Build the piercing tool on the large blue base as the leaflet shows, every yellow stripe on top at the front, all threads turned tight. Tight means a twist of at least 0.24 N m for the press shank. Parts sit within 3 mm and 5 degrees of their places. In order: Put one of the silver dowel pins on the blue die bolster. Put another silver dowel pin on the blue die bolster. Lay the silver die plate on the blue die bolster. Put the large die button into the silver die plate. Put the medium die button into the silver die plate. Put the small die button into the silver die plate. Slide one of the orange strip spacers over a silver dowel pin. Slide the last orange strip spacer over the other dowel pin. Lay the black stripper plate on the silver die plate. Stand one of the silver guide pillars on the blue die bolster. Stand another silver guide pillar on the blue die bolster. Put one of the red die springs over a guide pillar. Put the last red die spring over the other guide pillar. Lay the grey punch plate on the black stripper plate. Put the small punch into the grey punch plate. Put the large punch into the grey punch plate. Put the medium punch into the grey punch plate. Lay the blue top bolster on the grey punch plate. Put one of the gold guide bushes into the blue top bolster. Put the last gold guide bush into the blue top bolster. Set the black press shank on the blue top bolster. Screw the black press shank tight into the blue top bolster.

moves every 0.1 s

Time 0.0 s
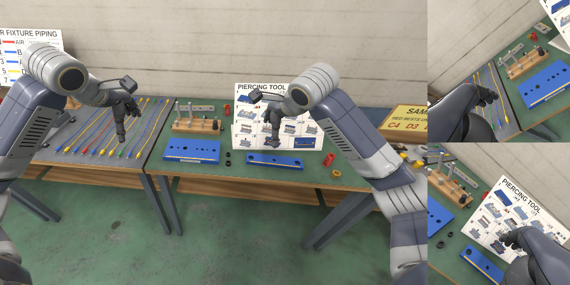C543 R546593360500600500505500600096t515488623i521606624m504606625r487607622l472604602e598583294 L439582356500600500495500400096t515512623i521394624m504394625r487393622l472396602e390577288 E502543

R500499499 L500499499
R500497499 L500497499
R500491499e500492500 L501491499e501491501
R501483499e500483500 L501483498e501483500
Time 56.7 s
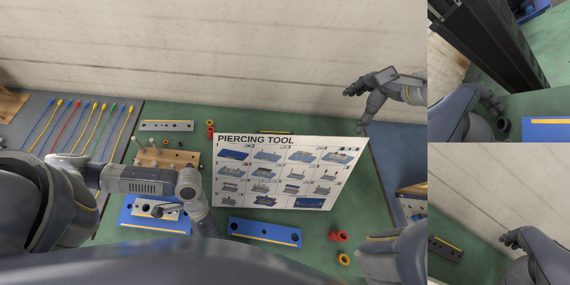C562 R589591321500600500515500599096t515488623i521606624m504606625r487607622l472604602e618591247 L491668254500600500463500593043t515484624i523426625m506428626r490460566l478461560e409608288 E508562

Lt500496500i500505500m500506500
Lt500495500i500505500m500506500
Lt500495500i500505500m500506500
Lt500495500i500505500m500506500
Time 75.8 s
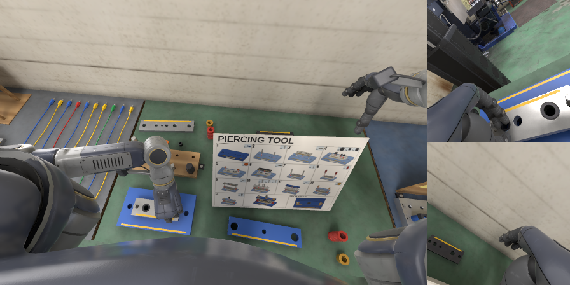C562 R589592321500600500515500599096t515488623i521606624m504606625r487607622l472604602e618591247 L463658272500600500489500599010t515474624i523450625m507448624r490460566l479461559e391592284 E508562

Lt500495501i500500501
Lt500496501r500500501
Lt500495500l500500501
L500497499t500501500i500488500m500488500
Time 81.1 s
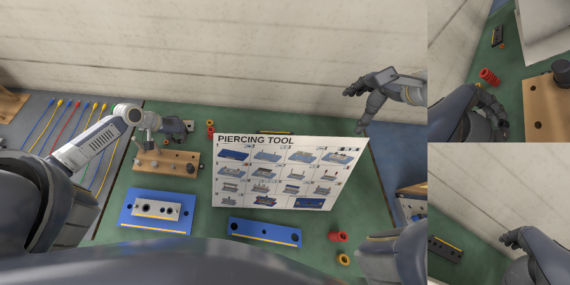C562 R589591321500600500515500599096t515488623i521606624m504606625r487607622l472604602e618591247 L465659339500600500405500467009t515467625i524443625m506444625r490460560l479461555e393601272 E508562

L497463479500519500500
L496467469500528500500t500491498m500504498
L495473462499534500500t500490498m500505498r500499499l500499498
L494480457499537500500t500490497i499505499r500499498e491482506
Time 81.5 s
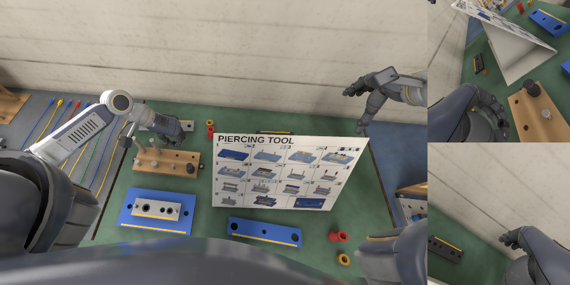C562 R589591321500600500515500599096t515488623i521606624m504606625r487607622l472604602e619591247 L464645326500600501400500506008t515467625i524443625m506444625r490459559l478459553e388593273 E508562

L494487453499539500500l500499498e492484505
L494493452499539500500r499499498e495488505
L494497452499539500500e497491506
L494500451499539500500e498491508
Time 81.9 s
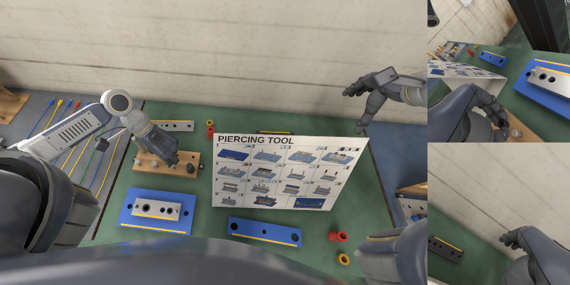C562 R589591321500600500515500599096t515488623i521606624m504606625r487607622l472604602e618591247 L461641306500600501420500560008t515466624i524442626m506444625r490458556l478458551e385588274 E508562

L494502450499539500500e499492510
L494505451499539500500e501494512
L494509453500536500500e503496512
L494514455500530500500
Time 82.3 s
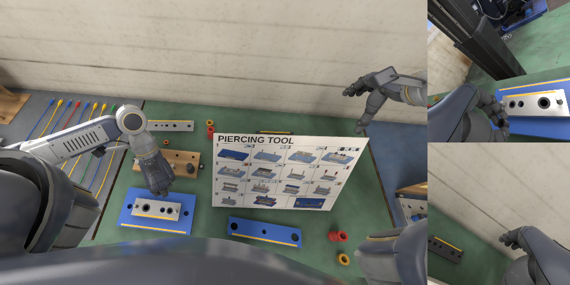C562 R589591321500600500515500599096t515488623i521606624m504606625r487607622l472604602e618591247 L458643285500600501465499594008t515466624i524442626m506444625r490458556l478458551e385585278 E508562

L495520461499522500500
L497524473499513500500
L498523485500506500500
L499518493500502500500
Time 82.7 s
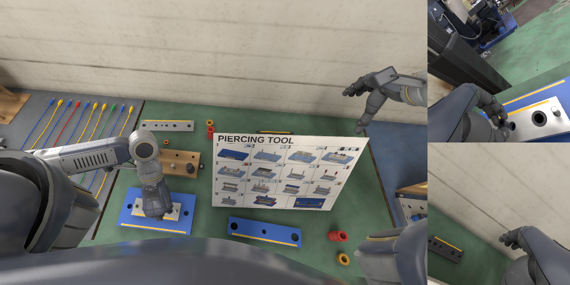C562 R589591321500600500515500599096t515488623i521606624m504606625r487607622l472604602e618591247 L457653273500600501488499599008t515466624i524442626m506444625r490458556l478458551e386587279 E508562

L499512497t499491498i499506498r500499499
Lt499493498i499505498
Lt499494498i499504498m500504498r500500501
L500499499500500500500l501501501
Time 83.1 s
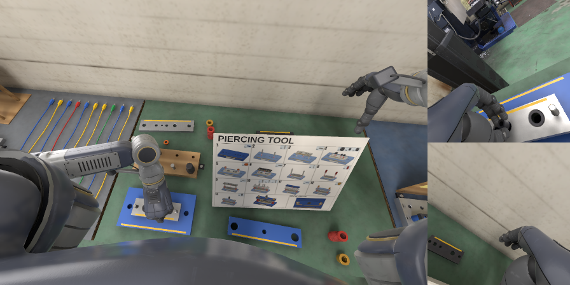C562 R589591321500600500515500599096t515488623i521606624m504606625r487607622l472604602e618591247 L456656273500600500488500599009t514467625i524443625m506445625r490457556l478458551e387588279 E508562

L500500499t500492498
Lr500500501
L500502499
L501504499
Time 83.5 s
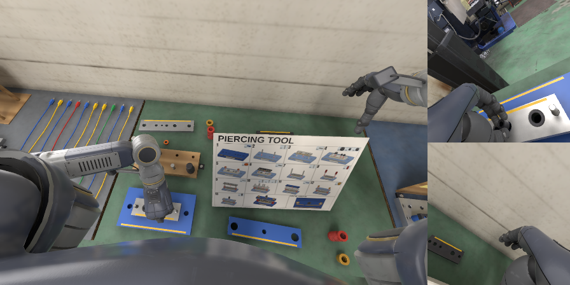C562 R589591321500600500515500599096t515488623i521606624m504606625r487607622l472604602e618591247 L456657273500600500488500599009t514467625i524443625m506445625r490458558l479459552e387588279 E508562

L500505499
L500504499
L500503499
L500503499
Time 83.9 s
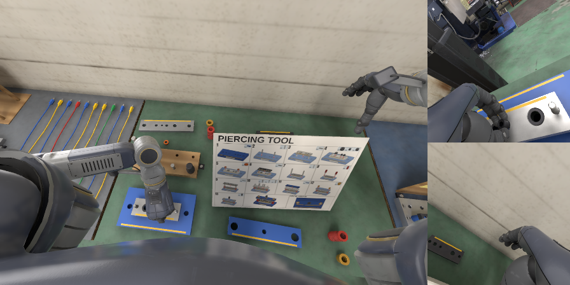C562 R589591321500600500515500599096t515488623i521606624m504606625r487607622l472604602e618591247 L457658273500600500488500599009t514467625i524443625m506445625r490458558l479459552e387589279 E508562

hold
hold
L499500499
hold
hold
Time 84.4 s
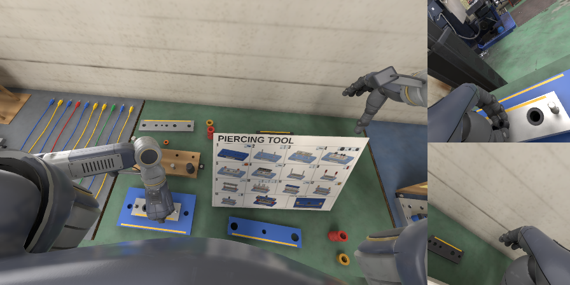C562 R589591321500600500515500599096t515488623i521606624m504606625r487607622l472604602e618591247 L457659273500600500488500599009t514467625i524443625m506445625r490458558l479459552e387589279 E508562

L499501499
hold
hold
L500500499
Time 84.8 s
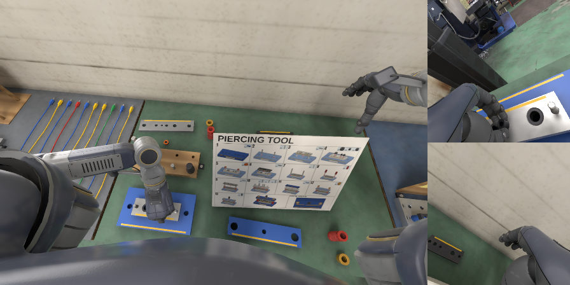C562 R589591321500600500515500599096t515488623i521606624m504606625r487607622l472604602e618591247 L457659273500600500488500599009t514467625i524443625m506444625r490458558l479459552e387589279 E508562

hold
hold
hold
Lt500494499i500503500m500503499
L499500499t500498500i500501500m500501500
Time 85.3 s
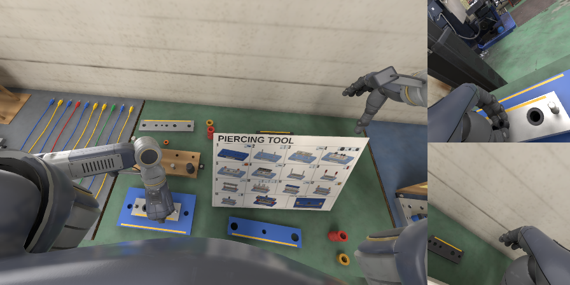C562 R589591321500600500515500599096t515488623i521606624m504606625r487607622l472604602e618591247 L457659273500600500488500599009t514467625i524443625m506444625r490458558l479459552e387589279 E508562

Lt500501500i500499500m500499500
Lt500502500i500498500m500498500
Lt500504499i500496499m500497499
Lt500505500i500495500m500495500
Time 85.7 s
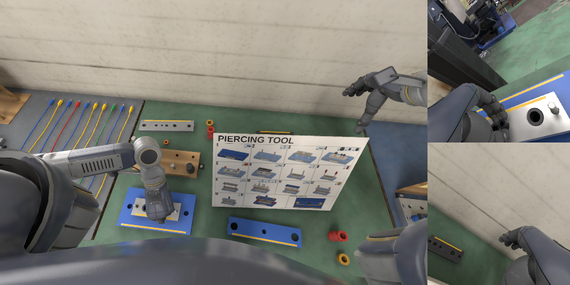C562 R589591321500600500515500599096t515488623i521606624m504606625r487607622l472604602e618591247 L457659273500600500488500599013t514469625i524441625m506442625r490458558l479459552e387589279 E508562

Lt501510500i500491500m500488500r500500502l500502502
Lt501507500m500490500l501503503
Lt501506500i500495500r500503504l500501505
Lr500502504
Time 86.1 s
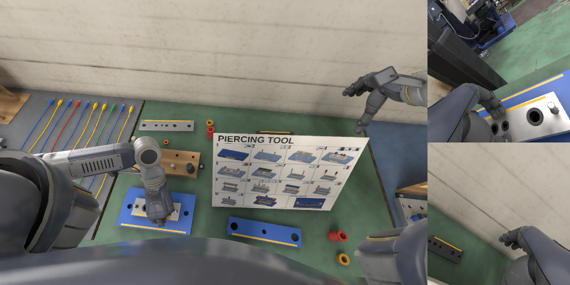C562 R589591321500600500515500599096t515488623i521606624m504606625r487607622l472604602e618591247 L456659273500600500488500599031t515478625i524432625m506431625r490459560l479462555e387589279 E508562

Lt500499500i500499500r500502504
Lt500498500r500500502l501500502
Lr500500502
Lt500498500r500500502l500500502
Ll500500501
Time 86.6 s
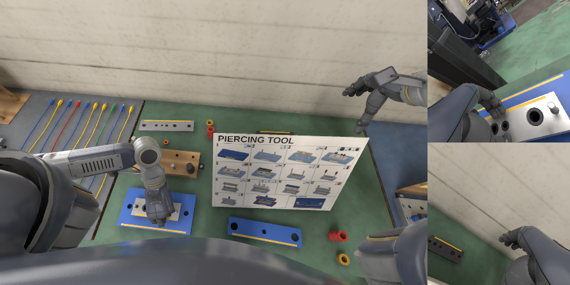C562 R589591321500600500515500599096t515488623i521606624m504606625r487607622l472604602e618591247 L457659273500600500488500599031t515476625i524431625m506431625r490460565l479461559e387589279 E508562

L500498499
L500492499t500499500
L499486499
L499483499
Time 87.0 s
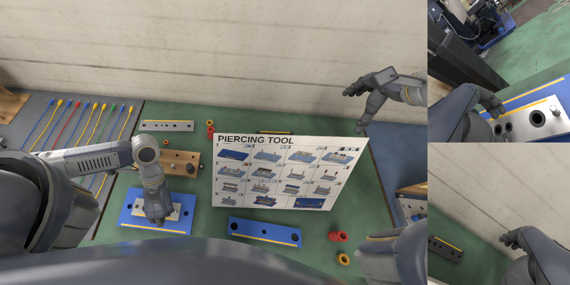C562 R589591321500600500515500599096t515488623i521606624m504606625r487607622l472604602e618591247 L456655273500600500488500599030t515475625i524431625m506431625r490460566l478461560e387588279 E508562

L500484499
L500491499t500501500
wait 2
Li500499500
Lt500504501i499493502m499505497
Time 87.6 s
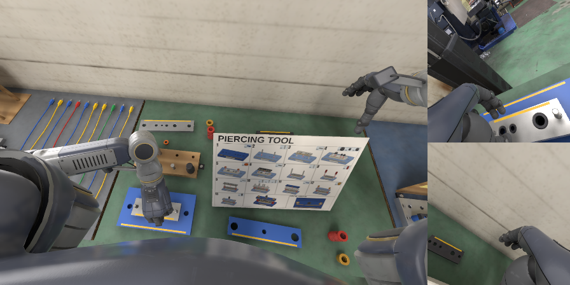C562 R589591321500600500515500599096t515488623i521606624m504606625r487607622l472604602e618591247 L457651273500600500488500599031t515476625i524431625m506431625r490460566l479461560e386586279 E508562

Lt500516502i497481503m499517485
Lt500526500i497471500m499525467
Lt500528498i494473496m500519458
Lt500522497i494482496
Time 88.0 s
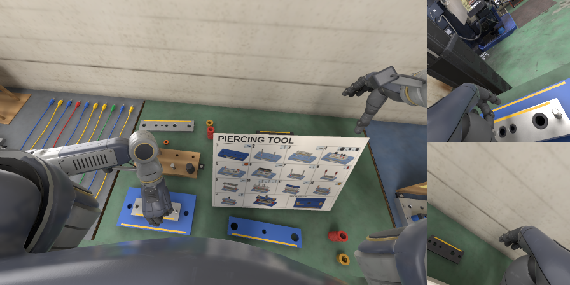C562 R589591321500600500515500599096t515488623i521606624m504606625r487607622l472604602e618591247 L457651273500600500488500599056t515500625i520403626m505456592r490460566l478461560e386586279 E508562

Li495492497m501501483
Lm501500493
hold
hold
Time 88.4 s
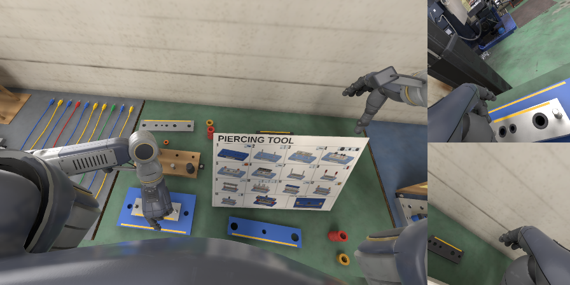C562 R589591321500600500515500599096t515488623i521606624m504606625r487607622l472604602e618591247 L457651273500600500488500599072t515512623i515395623m506457575r490460566l478461560e386586279 E508562

hold
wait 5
L501497504t500488501i500514502
L503494511500499500500t500484500i500519497
L507496524500497501500t500485498i500516495
